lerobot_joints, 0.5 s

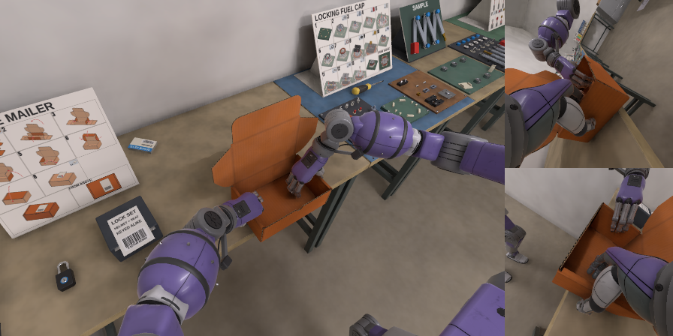R joints 66 32 -55 89 69 -77 -43, 473 -98 845, -2 -22 -98, 9 97 -22, 57, tips 15 11 124, 21 85 125, 4 82 125, -13 78 122. L joints 88 54 -98 96 -51 23 80, 493 117 864, 41 -22 -89, 8 98 -21, 16, tips 16 -39 122, 21 -70 126, 4 -69 126, -12 -69 121. Torso joints 469. Base. Camera 183 341 1520, 51 -39 -77, -57 -82 3
{"right_j1.pos": 65.8, "right_j2.pos": 32.2, "right_j3.pos": -54.7, "right_j4.pos": 89.0, "right_j5.pos": 69.0, "right_j6.pos": -76.7, "right_j7.pos": -43.0, "right_grip.pos": 59, "right_thumb_x.pos": 14.6, "right_thumb_y.pos": 11.0, "right_thumb_z.pos": 124.2, "right_index_x.pos": 20.7, "right_index_y.pos": 84.5, "right_index_z.pos": 124.7, "right_middle_x.pos": 3.9, "right_middle_y.pos": 81.5, "right_middle_z.pos": 125.3, "right_ring_x.pos": -12.9, "right_ring_y.pos": 78.1, "right_ring_z.pos": 121.9, "left_j1.pos": 87.8, "left_j2.pos": 54.3, "left_j3.pos": -98.0, "left_j4.pos": 95.6, "left_j5.pos": -50.7, "left_j6.pos": 23.0, "left_j7.pos": 80.1, "left_grip.pos": 16, "left_thumb_x.pos": 15.8, "left_thumb_y.pos": -38.6, "left_thumb_z.pos": 121.6, "left_index_x.pos": 20.6, "left_index_y.pos": -69.8, "left_index_z.pos": 125.6, "left_middle_x.pos": 3.6, "left_middle_y.pos": -68.9, "left_middle_z.pos": 125.6, "left_ring_x.pos": -12.3, "left_ring_y.pos": -68.9, "left_ring_z.pos": 121.0, "t1.pos": 469.0, "forward.pos": 0.0, "left.pos": 0.0, "turn_left.pos": 0.0}

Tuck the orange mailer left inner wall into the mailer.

{"right_j1.pos": 65.6, "right_j2.pos": 31.9, "right_j3.pos": -55.5, "right_j4.pos": 88.1, "right_j5.pos": 67.9, "right_j6.pos": -76.7, "right_j7.pos": -43.2, "right_grip.pos": 58, "right_thumb_x.pos": 15.0, "right_thumb_y.pos": 12.6, "right_thumb_z.pos": 124.4, "right_index_x.pos": 21.7, "right_index_y.pos": 83.3, "right_index_z.pos": 125.3, "right_middle_x.pos": 3.9, "right_middle_y.pos": 80.8, "right_middle_z.pos": 125.3, "right_ring_x.pos": -13.0, "right_ring_y.pos": 77.9, "right_ring_z.pos": 121.8, "left_j1.pos": 107.7, "left_j2.pos": 46.8, "left_j3.pos": -122.5, "left_j4.pos": 98.9, "left_j5.pos": -68.4, "left_j6.pos": 14.0, "left_j7.pos": 111.4, "left_grip.pos": 1, "left_thumb_x.pos": 17.3, "left_thumb_y.pos": -52.4, "left_thumb_z.pos": 115.6, "left_index_x.pos": 20.8, "left_index_y.pos": -53.8, "left_index_z.pos": 121.6, "left_middle_x.pos": 4.6, "left_middle_y.pos": -60.4, "left_middle_z.pos": 122.6, "left_ring_x.pos": -12.4, "left_ring_y.pos": -66.1, "left_ring_z.pos": 121.1, "t1.pos": 469.2, "forward.pos": -0.1, "left.pos": 0.0, "turn_left.pos": 0.0}
